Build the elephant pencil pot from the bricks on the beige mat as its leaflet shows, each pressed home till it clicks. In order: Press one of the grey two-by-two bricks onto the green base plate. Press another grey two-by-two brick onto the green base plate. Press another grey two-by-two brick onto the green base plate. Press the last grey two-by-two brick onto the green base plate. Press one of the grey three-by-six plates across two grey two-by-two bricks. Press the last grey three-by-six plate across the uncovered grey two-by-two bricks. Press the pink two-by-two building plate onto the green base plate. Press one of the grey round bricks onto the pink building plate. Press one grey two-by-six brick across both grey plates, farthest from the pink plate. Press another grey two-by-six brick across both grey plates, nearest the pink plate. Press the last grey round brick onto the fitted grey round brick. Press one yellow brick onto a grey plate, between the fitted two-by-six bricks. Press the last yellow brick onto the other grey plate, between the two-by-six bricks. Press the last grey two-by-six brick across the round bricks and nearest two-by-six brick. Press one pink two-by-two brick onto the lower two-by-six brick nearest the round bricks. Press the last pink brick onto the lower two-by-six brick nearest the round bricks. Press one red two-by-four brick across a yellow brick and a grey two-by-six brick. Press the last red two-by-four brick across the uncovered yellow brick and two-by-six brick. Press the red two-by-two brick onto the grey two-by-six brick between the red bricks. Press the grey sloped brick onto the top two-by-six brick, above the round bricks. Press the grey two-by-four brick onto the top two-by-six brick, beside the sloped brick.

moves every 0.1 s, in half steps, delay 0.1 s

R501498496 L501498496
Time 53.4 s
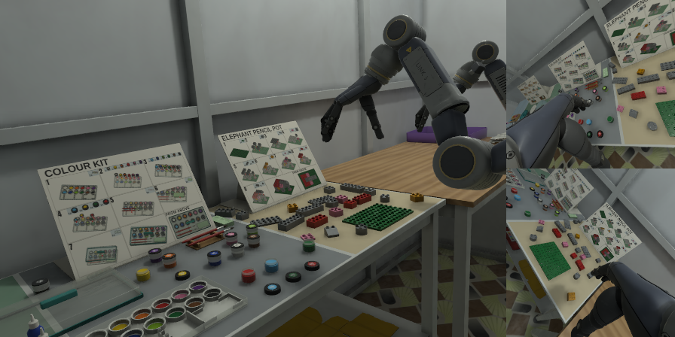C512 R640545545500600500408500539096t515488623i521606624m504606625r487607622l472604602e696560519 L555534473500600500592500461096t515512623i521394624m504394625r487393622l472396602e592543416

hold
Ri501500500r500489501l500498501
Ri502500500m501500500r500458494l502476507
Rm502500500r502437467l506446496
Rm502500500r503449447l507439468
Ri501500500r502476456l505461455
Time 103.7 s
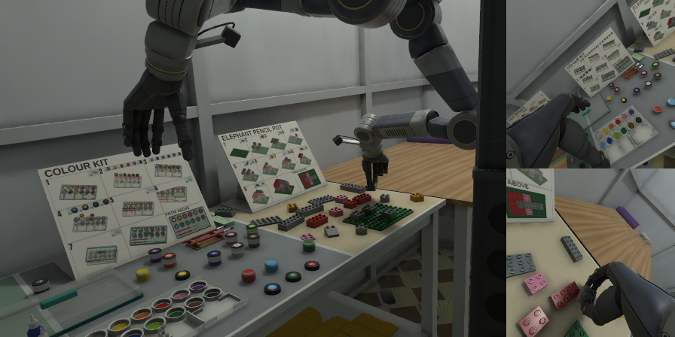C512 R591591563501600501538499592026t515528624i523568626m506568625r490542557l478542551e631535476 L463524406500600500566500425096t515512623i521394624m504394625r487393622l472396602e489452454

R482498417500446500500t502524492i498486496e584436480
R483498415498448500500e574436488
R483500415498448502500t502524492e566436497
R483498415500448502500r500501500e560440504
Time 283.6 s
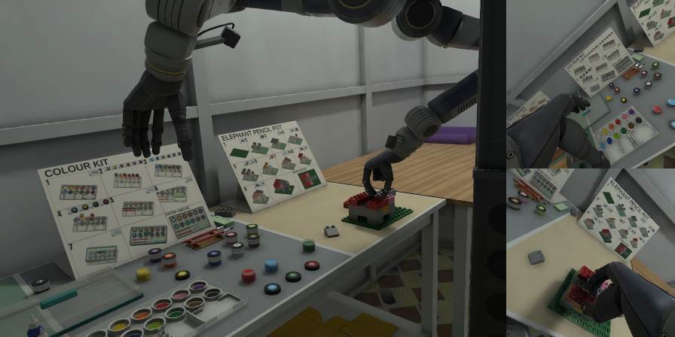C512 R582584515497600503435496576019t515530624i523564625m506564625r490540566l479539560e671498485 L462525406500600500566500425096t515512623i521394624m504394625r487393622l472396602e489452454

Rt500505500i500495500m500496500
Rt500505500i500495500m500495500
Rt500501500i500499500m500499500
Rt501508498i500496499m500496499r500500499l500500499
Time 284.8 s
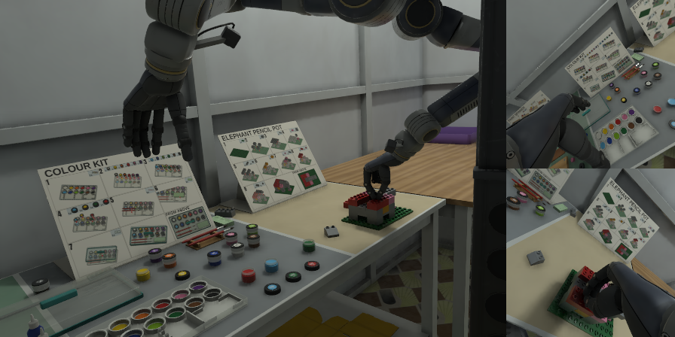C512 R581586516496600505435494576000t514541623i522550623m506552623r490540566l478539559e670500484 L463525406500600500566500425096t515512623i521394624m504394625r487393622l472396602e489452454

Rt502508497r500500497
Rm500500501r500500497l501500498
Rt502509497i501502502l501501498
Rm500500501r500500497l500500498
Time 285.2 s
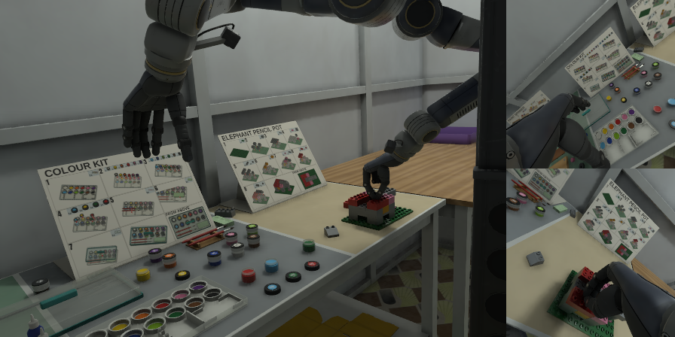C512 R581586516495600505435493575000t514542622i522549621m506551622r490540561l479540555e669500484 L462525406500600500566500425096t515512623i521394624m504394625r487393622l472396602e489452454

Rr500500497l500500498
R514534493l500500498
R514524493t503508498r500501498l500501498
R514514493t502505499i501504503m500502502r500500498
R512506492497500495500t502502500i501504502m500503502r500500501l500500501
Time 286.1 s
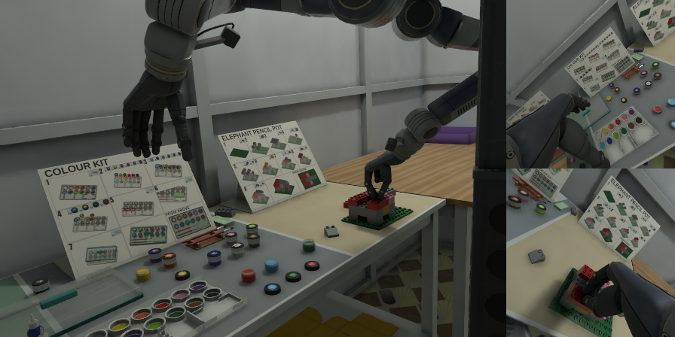C512 R582584515498600503435496576006t515537624i524558625m507559625r490540561l479539556e671498485 L462524406500600500566500425096t515512623i521394624m504394625r487393622l472396602e489452454

R496460528500498500500t500482500i500517500m500517500
R488470559498496500500r500500502l500500502e506506581
R482490588498496498500e496522611
R475502601498496498500
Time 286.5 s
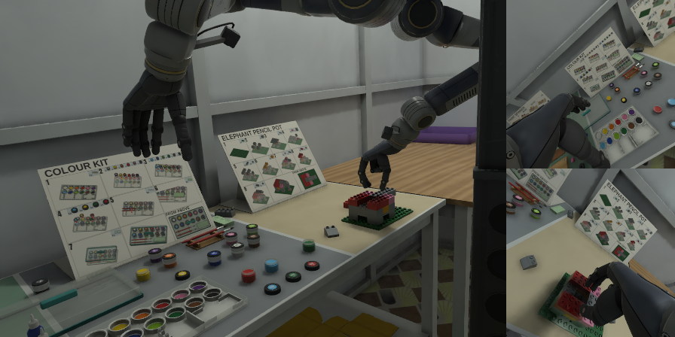C512 R581578522498600502434497575038t515521625i524573626m507574626r490540564l479539558e672497494 L462525406500600500566500425096t515512623i521394624m504394625r487393622l472396602e489452454

R475510601498496498500r500500501
R476518599498496498500e474524576
R477524593500496500500e470532547
R481540572500496500500e471534533
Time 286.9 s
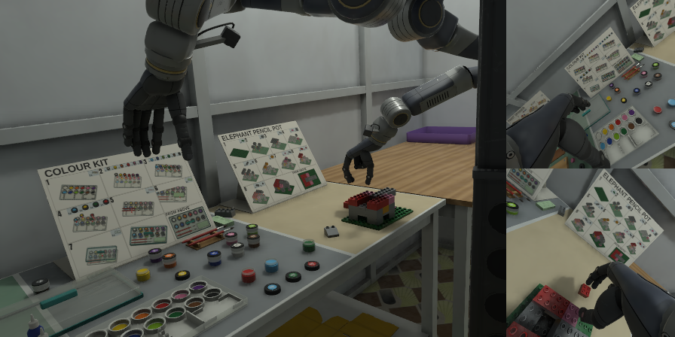C512 R575580545500600500431500572044t515518624i524576625m507577626r490540566l478539559e667502517 L462524407500600500566500425096t515512623i521394624m504394625r487393622l472396602e489452454

R490554549e472532525
R497556526
R501548506
R502526498
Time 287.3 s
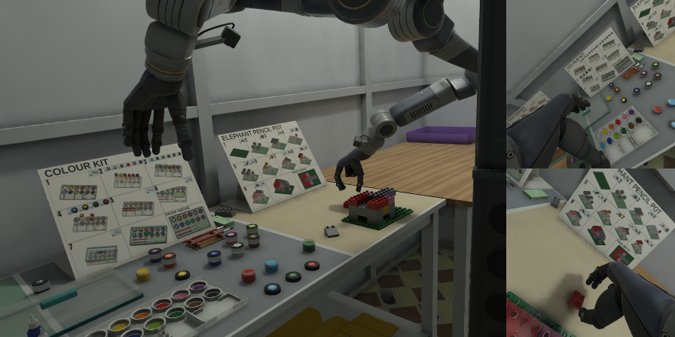C512 R572591557500600500430501571044t515518624i524576625m507577626r490540566l478539559e662509523 L462524406500600500566500425096t515512623i521394624m504394625r487393622l472396602e489452454

R503508496
hold
hold
R500516500
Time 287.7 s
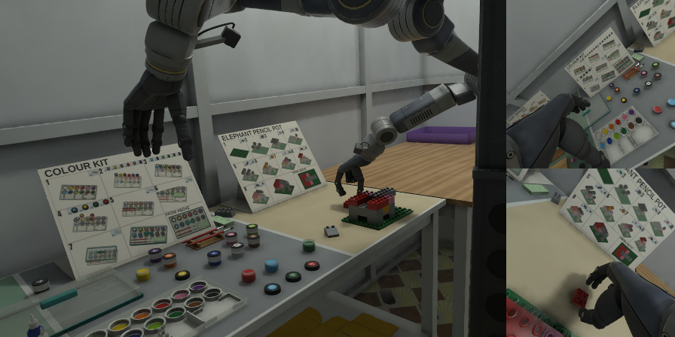C512 R572594556500600500430500571044t515518624i524576625m507577626r490540566l478539559e661511521 L463524406500600500566500425096t515512623i521394624m504394625r487393622l472396602e489452454

R500532498
R502534498
R500528498t500505500i500496500m500495500
R502516498500498500500t500512500i500488500m500487500
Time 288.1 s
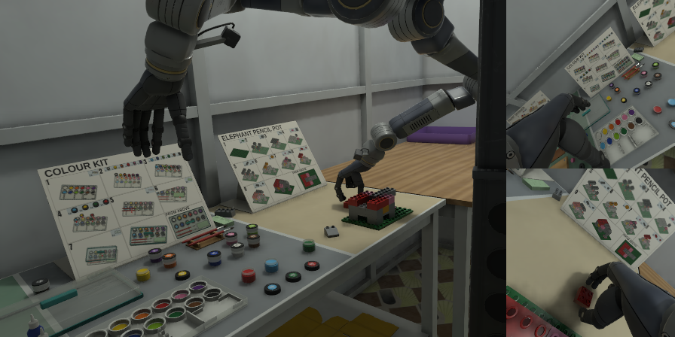C512 R572600557500600500430500571044t515518624i524576625m507577626r490540566l478539559e659514519 L462524406500600500566500425096t515512623i521394624m504394625r487393622l472396602e489452454

Rt500512500i500488500
R502500498500500500500t501509498i499496499m500496498l501500500
Rt502521493i498492497m499493496r500501498l501500498
Rt504533487i498486495m499487493r500500497
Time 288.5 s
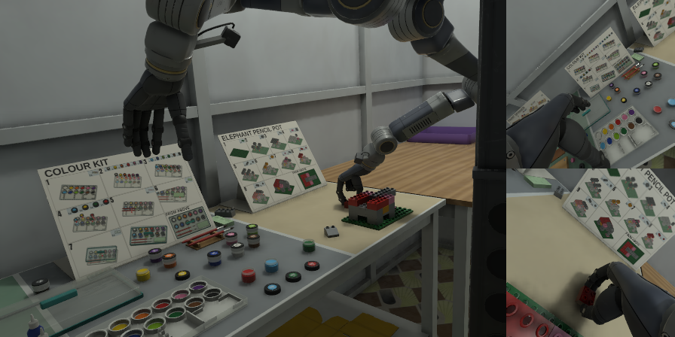C512 R572602557500600500429500571028t514525625i524568626m507568626r490540566l478539559e658515519 L462524406500600500566500425096t515512623i521394624m504394625r487393622l472396602e489452454

Rt504533487i498483495m499484494l501500497
Rt504532487i498482494m499483493r500500497
R500496498t504533486i498480494m499482493r500500497l500500498
R500490498l500500498
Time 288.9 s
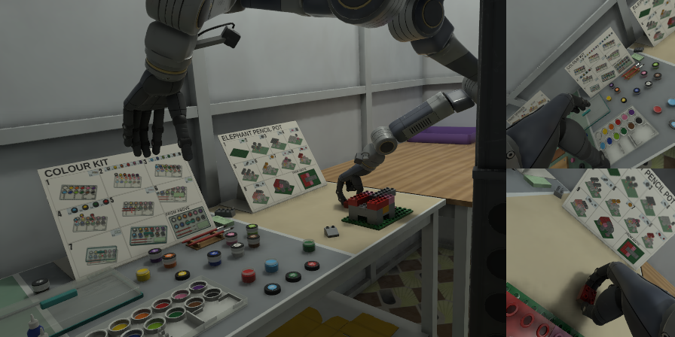C512 R572602556500600500429500571026t515528624i523569625m506568625r491540563l479539556e658515519 L462524406500600500566500425096t515512623i521394624m504394625r487393622l472396602e489452454

R502480500i498481494r499500497l500500498
R502466500t503532487i498482494m499483493l500501498
R497452495t503530488i498483495m499484494r500501497l500501498e509478516
R475438481504500493500t503529489i498484495m500485494r500501498l500501498e496496518
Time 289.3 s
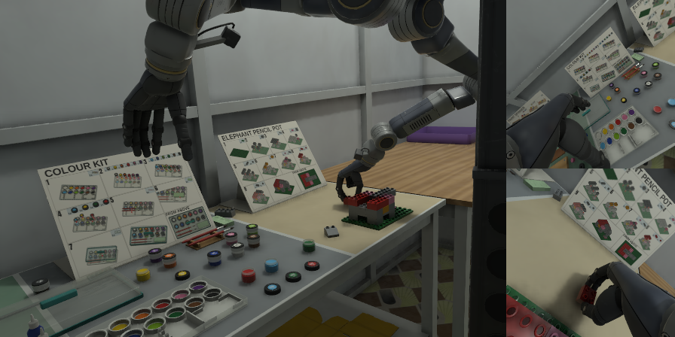C512 R572598557500600500429500571025t515528624i524568625m506568625r490540559l479540554e660513520 L462524406500600500566500425096t515512623i521394624m504394625r487393622l472396602e489452454

R450428465507500485500t503528490i498485496m500486495l500501498e472526517
R433428456508502481500t503527491r500501499e445556518
R428432451509502477500t503526491i498486496l500501499e419574516
R426434450509500477500t503525491m499487495r500501499e396584508
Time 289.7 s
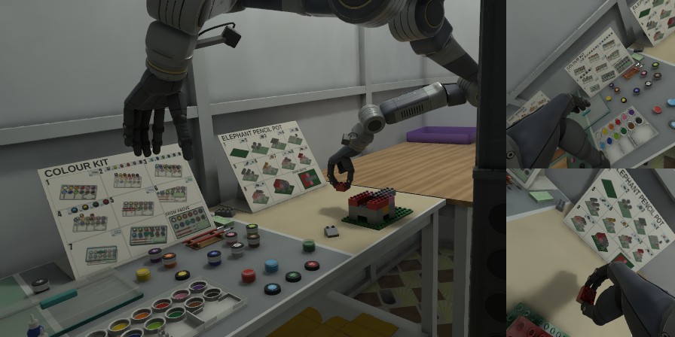C512 R563583551509600504430503571026t514527624i524568625m507568625r490541557l478541552e655517524 L463524406500600500566500425096t515512623i521394624m504394625r487393622l472396602e489452454

R430432453506496479500i498487496r499501499
R444428464500486482500t503525492r499501499
R462424476493476486500t503526491r500502499
R489434496486468491500i499486496e444530476
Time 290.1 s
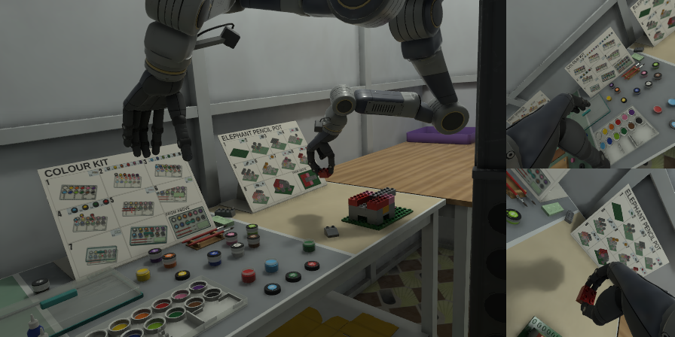C512 R548568542524597508428512568026t514527624i523568625m506568625r490542556l478542551e632534522 L462525406500600500566500425096t515512623i521394624m504394625r487393622l472396602e489452454

R510450512480464496500e473512492
R522460523478464500500e491502506
R529466528476464499500e500492520
R531470527478464500500e511484535
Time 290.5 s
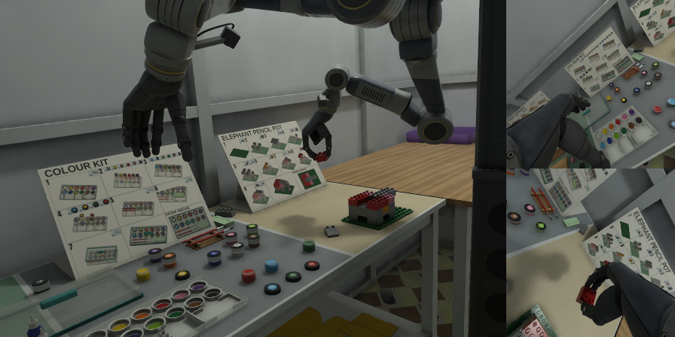C512 R549556543527596501414523545026t514527624i524568625m506568625r490543556l478542551e624538519 L462525406500600500566500425096t515512623i521394624m504394625r487393622l472396602e489452454

R534474523480462500500e520480541
R541480519481460502500
R549486512485458505500e543474519
R560502498492458509500e562478486
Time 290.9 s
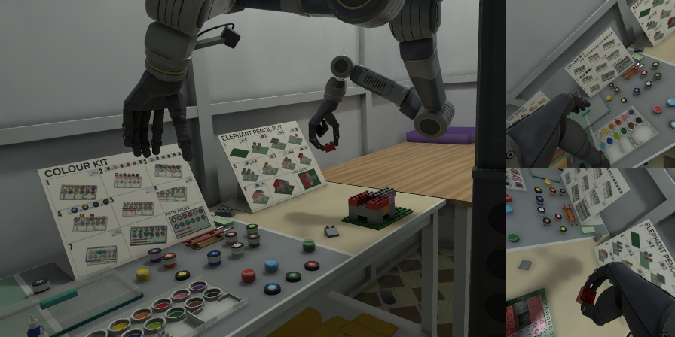C512 R556550548527596494405528514026t514527624i524568625m506568625r490543556l478542551e628534526 L462525406500600500566500425096t515512623i521394624m504394625r487393622l472396602e489452453

R567518481497460514500e563492441
R562532466500462518500e549500408
R548540453500460518500
R533546439501460516500
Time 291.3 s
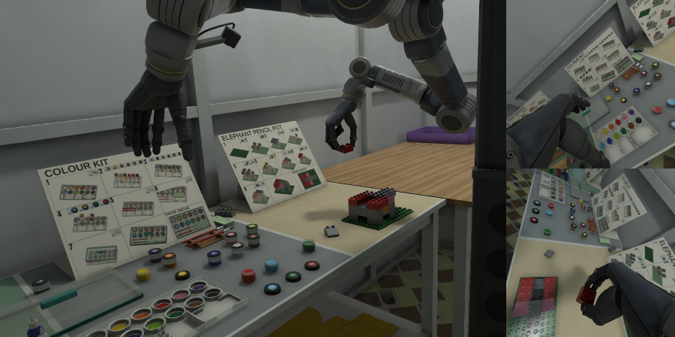C512 R569554545519598498403518484026t514527624i524568625m506568625r490543556l478542551e641532515 L463524406500600500566500425096t515512623i521394624m504394625r487393622l472396602e489452454

R524552431499458516500
R515558426497456514500
R509562424495456513500
R506562432496462511500
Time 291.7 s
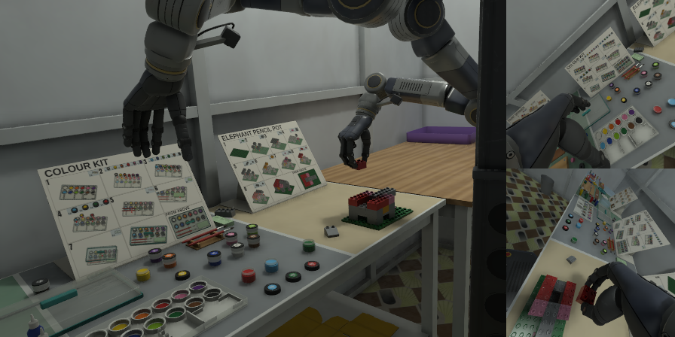C512 R574567528505600502414506450026t514527624i524568625m506568625r490543556l478542551e653525498 L462525406500600500566500425096t515512623i521394624m504394625r487393622l472396602e489452454

R505562444496470507500
R503558466497482504500
R502548488
R502526498
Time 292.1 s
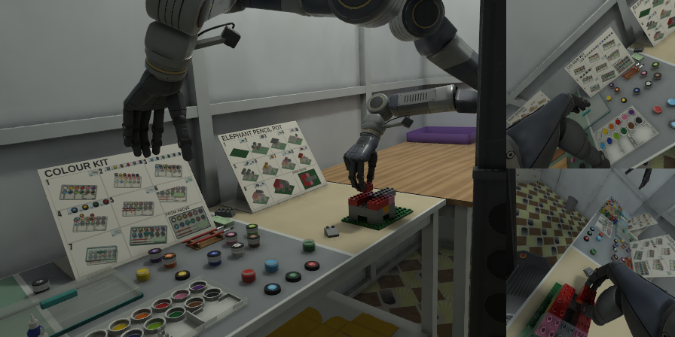C512 R574579519501600500424501435026t514527624i524568625m506568625r490543556l478542551e655523498 L462525406500600500566500425096t515512623i521394624m504394625r487393622l472396602e489452454

hold
hold
hold
R502500500
hold
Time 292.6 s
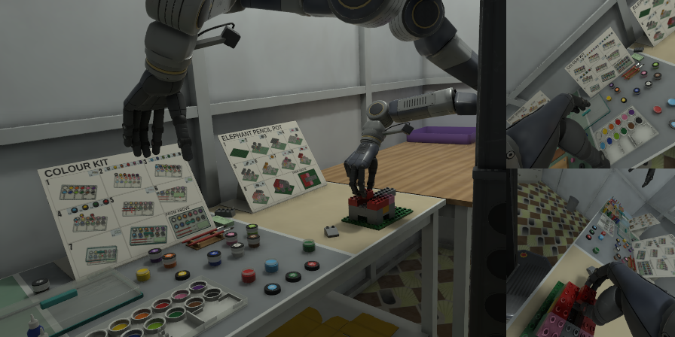C512 R574582519501600500424500435026t514527624i524568625m506568625r490543556l478542551e655523498 L462525406500600500566500425096t515512623i521394624m504394625r487393622l472396602e489452454

hold
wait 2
R500504502491500494500
R497508505482502488500
R495508503486500491500
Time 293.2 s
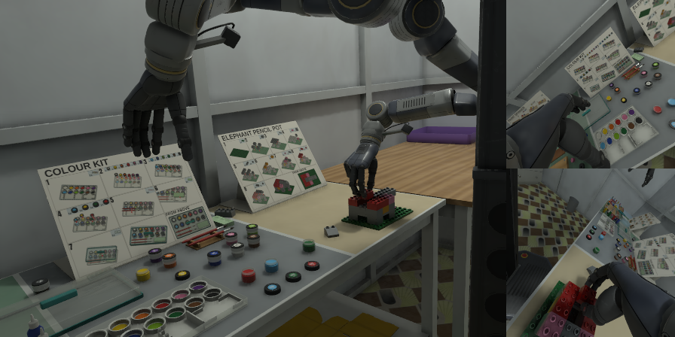C512 R574583519502600497424500435026t514527624i524568625m506568625r490543556l478542551e654524499 L463524406500600500566500425096t515512623i521394624m504394625r487393622l472396602e489452454

R498506502
R500504500
R500502500502502500500
R502500498507502506500
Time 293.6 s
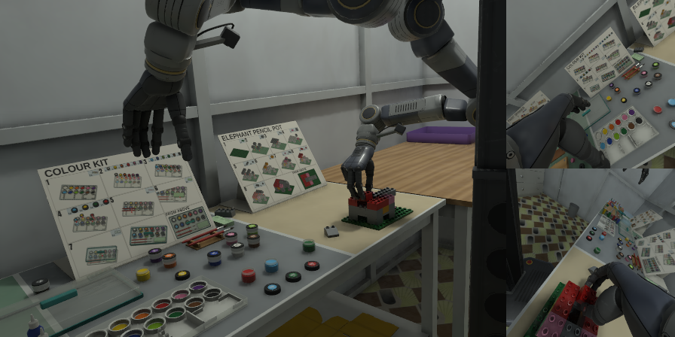C512 R573585519507599491424499435026t514527624i524568625m506568625r490543556l478542551e650527501 L462525406500600500566500425096t515512623i521394624m504394625r487393622l472396602e489452454

R503500496511500508500
R503502496511500508500
R505504497509500508500
hold
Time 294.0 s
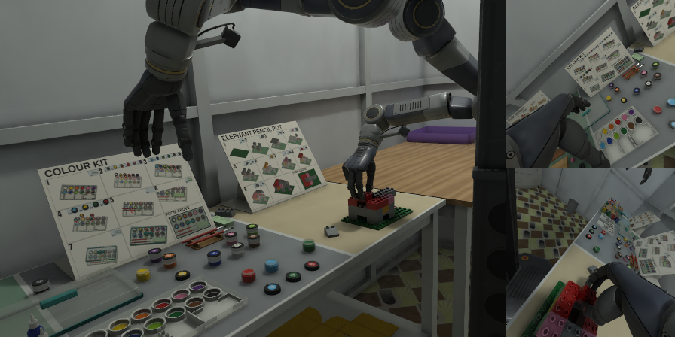C512 R573585519502600497424499435026t514527624i524568625m506568625r490543556l478542551e653525499 L462524406500600500566500425096t515512623i521394624m504394625r487393622l472396602e489452454

hold
R500500498
hold
hold
R502504498
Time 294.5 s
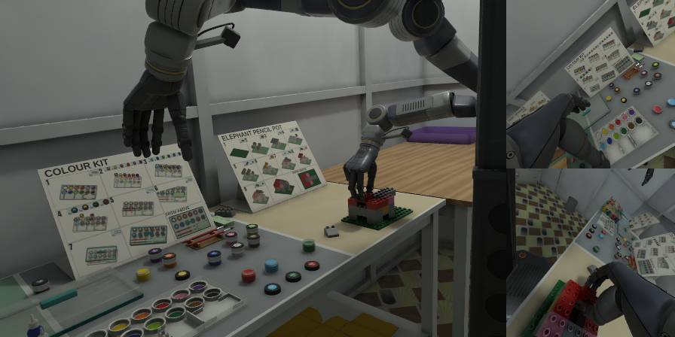C512 R573585519500600499424499435026t514527624i524568625m506568625r490543556l478542551e654524498 L462525406500600500566500425096t515512623i521394624m504394625r487393622l472396602e489452454

R502508498
R502508500m499488496
R502508500
R502508498
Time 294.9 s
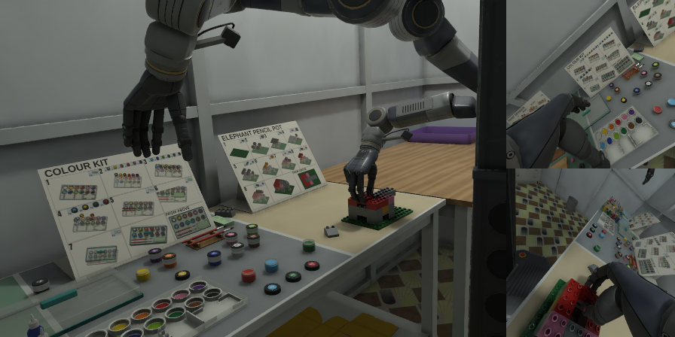C512 R574587519500600499424499435026t514527624i524568625m506568625r490543556l478542551e654524498 L462525406500600500566500425096t515512623i521394624m504394625r487393622l472396602e489452454

hold
R502504498
R502506498
R500512498
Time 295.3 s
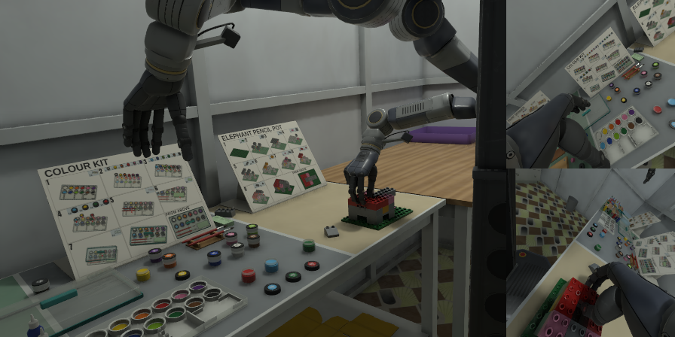C512 R574588519500600499424499435026t514527624i524568625m506568625r490543556l478542551e653525498 L462525406500600500566500425096t515512623i521394624m504394625r487393622l472396602e489452454

R500518498
R502522498
R502520498e498502508
R502520500t504529489i498486496m500487495
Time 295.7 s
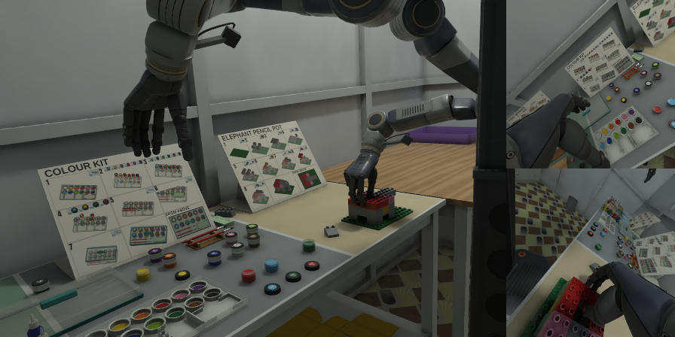C512 R573590519499600499424499435026t514527624i524567625m506567625r490543556l478542551e653525498 L463524406500600500566500425096t515512623i521394624m504394625r487393622l472396602e489452454

Rt504532488i498485496m500486495
Rt504533487i498485495m500485494
Rt504534486i497484495m499485494
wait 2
R502510500
R502504500
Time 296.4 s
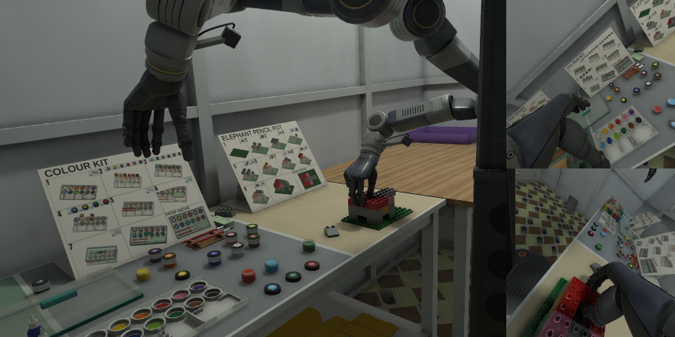C512 R573590519500600499424499435025t514527624i523567625m506567624r490543556l478542551e653525498 L463525406500600500566500425096t515512623i521394624m504394625r487393622l472396602e489453454

R502502500
R502500500t503526491i499488497m500488496
Rt501509498i500496499m500496499
Rt500499500i500501500m500501500
Rt500498500i499502500m500502500
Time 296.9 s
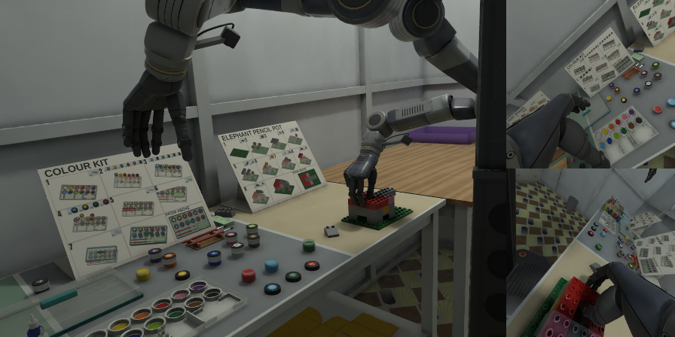C512 R573590519500600499424499435027t514526624i524568625m506568625r490543556l478542551e653525498 L462525406500600500566500425096t515512623i521394624m504394625r487393622l472396602e489452454

Rt500497500i499503500m500503500
Rt500496500i500504500m500503500
Rt500495500i500505500m500505500r500498504l500498504
Ri501502500m500502500l500499503
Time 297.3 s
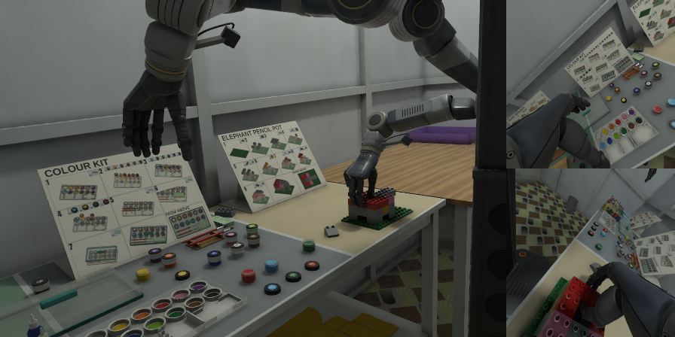C512 R573590519500600499424499435033t514523624i523571625m506571625r490543556l478542551e653525498 L462524406500600500566500425096t515512623i521394624m504394625r487393622l472396602e489452454

R500494498t501496500i501503500m500504500r500498507l501498506
R499474496r500499504
R491454492500506500500i500502500r500500504l500500503
R468456479500520500500r500500502l500500502
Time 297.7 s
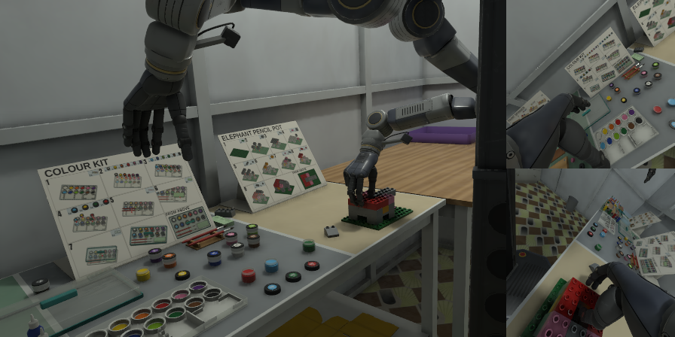C512 R573588519500600499424499435042t515518624i524575625m506575625r490541562l479539557e654524498 L462524406500600500566500425096t515512623i521394624m504394625r487393622l472396602e489452454

R440468461500532500500r500500502l500500502
R426482452502540500500r500500502
R422494450502544500500
R422508450502544500500r500499501
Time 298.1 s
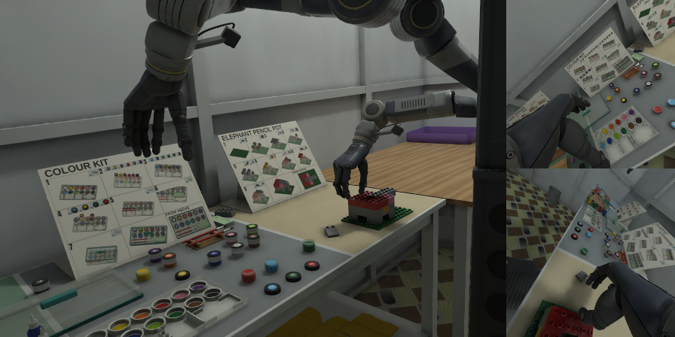C512 R562581512500600499412500453044t515517624i524576625m506576625r490541565l478539559e652526494 L462524406500600500566500425096t515512623i521394624m504394625r487393622l472396602e489452454

R428522455500540500500
R448540467500528502500
R471554480502516502500
R491554492500508500500
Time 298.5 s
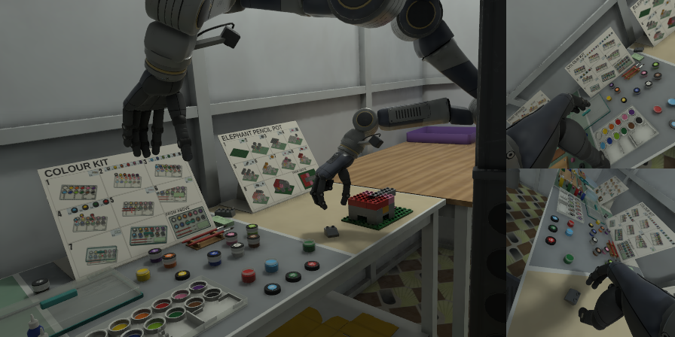C512 R546586503500600500402500480044t515517624i524576625m506576625r490540566l478539559e646530490 L462525406500600500566500425096t515512623i521394624m504394625r487393622l472396602e489452454

R500542498
R504524499
hold
hold
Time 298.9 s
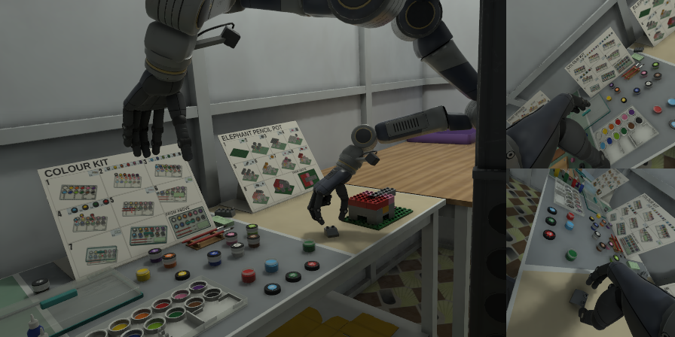C512 R545595502500600500401500483044t515517624i524576625m506576625r490540566l478539559e644531490 L462525406500600500566500425096t515512623i521394624m504394625r487393622l472396602e489452454

hold
R502516500
R502534500
R502536500
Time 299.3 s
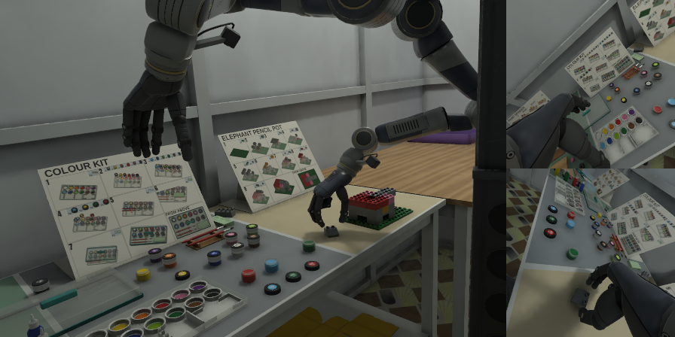C512 R545597502500600500401500483044t515517624i524576625m506576625r490540566l478539559e644531490 L462525406500600500566500425096t515512623i521394624m504394625r487393622l472396602e489452454

R502528500t500504500i500496500m500497500
R502514498t500511500i500488500m500489500
R502504498t500511500
Rt500509500i500495500m500494500
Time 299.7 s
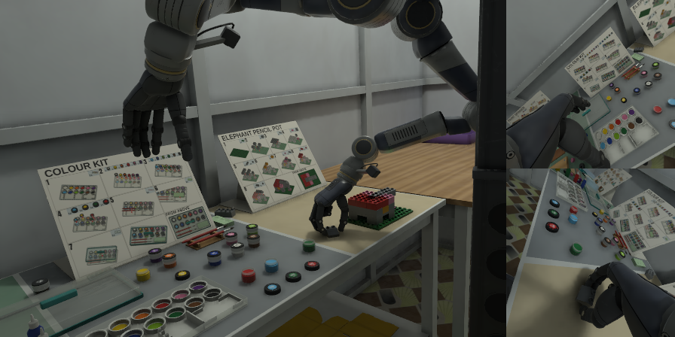C512 R545602502500600500401500483031t515524624i524569625m506570625r490540566l478539559e643532491 L462525406500600500566500425096t515512623i521394624m504394625r487393622l472396602e489452454

Rt501504499i500498499
Rt502518495i499491497m499492497r500501498l500500498
Rt503531489i498484495m499486494r500500497l501500497
Rt504535486i497482494m499483493
Rt504535486i497480494m499482493r500500497l501501497
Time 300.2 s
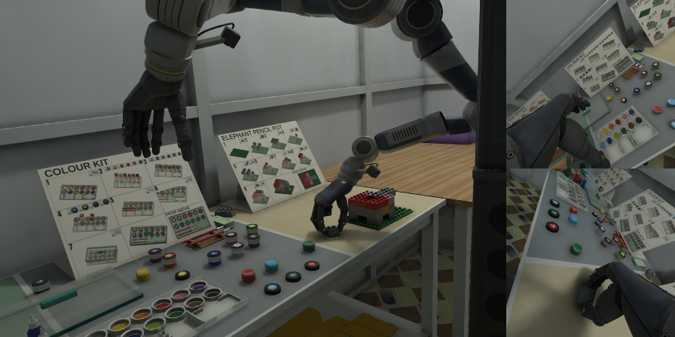C512 R545602502500600500401500483026t515526624i524567625m506568625r490540564l479539558e643532491 L462525406500600500566500425096t515512623i521394624m504394625r487393622l472396602e489452454

Rr500500497
R502494500l500500498
R502472500502496500500t503533487i498481494m500484493r500500497l500500498
R500450500502490500500t503530488i498483494m500486494l500500498
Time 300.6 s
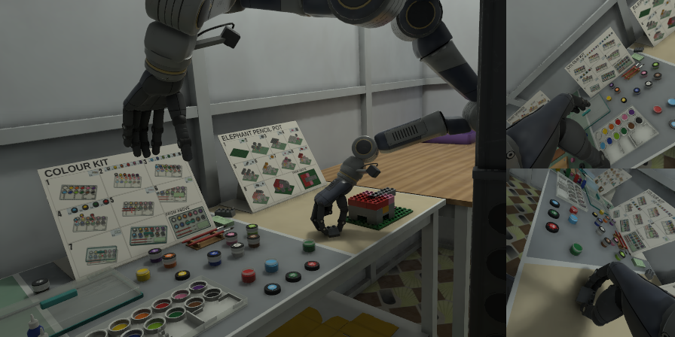C512 R545601502500600500402500483025t515526624i523566626m505567625r491540561l479540554e644532491 L462525406500600500566500425096t515512623i521394624m504394625r487393622l472396602e489452454

R500454498500474500500t502527490i498485495m500487495r499501497l500501498
R498472498498456500500t502525492i498486496m500488496l500501498
R496488499500448500500t502524492i499487496m500489496
R496500499500448500500t502523493r500501499l500501499
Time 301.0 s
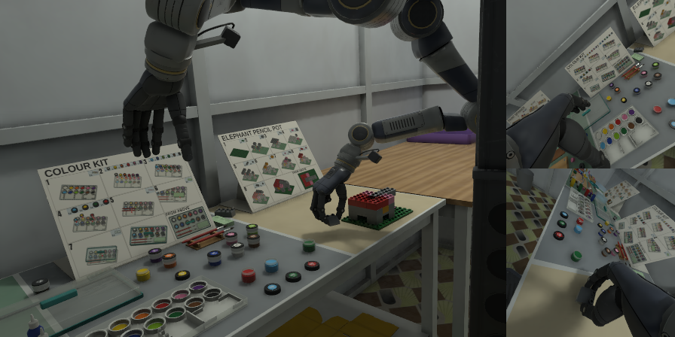C512 R545593501500600500409500459026t515526624i523566626m506567625r490541557l479541552e640534496 L462525406500600500566500425096t515512623i521394624m504394625r487393622l472396602e489452454

R496502497498448500500i499488496m500489496
R496502497500448500500t501522493r500501499
R496502497500448500500r500501499
R496504497500448500500t502525492i498487496m499488495
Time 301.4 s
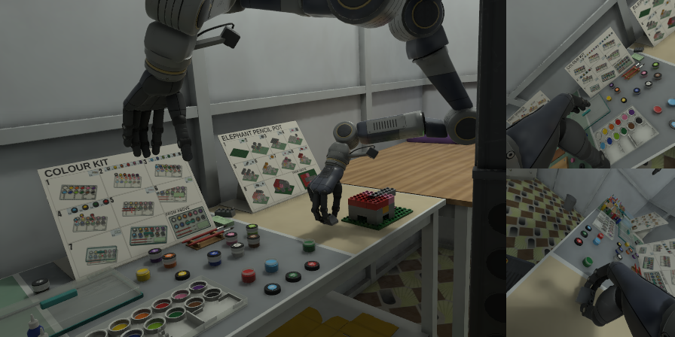C512 R544593501500600500428500431026t515525624i524566625m507567625r490542557l478542551e633538499 L462525406500600500566500425096t515512623i521394624m504394625r487393622l472396602e489452454

R496504497500448500500t503527491i498486496m499487495r500501499
R498506498500450500500t503528491
R498514500500454500500
R498522500500458500500
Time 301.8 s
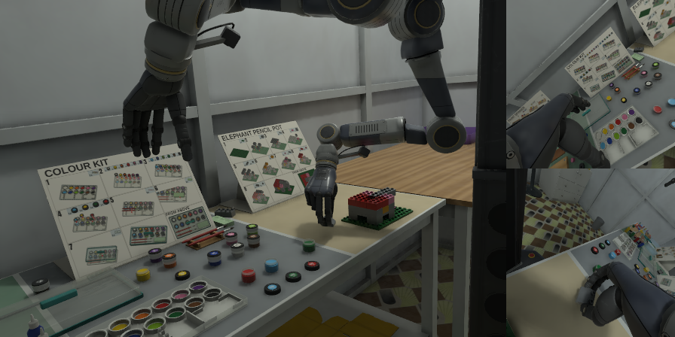C512 R543595501499600500460500408026t515526624i524566625m506567625r490543556l478542551e620542498 L462525406500600500566500425096t515512623i521394624m504394625r487393622l472396602e489452454

R498532498500472498500
R500536498500488498500t503526491
R502524500
hold
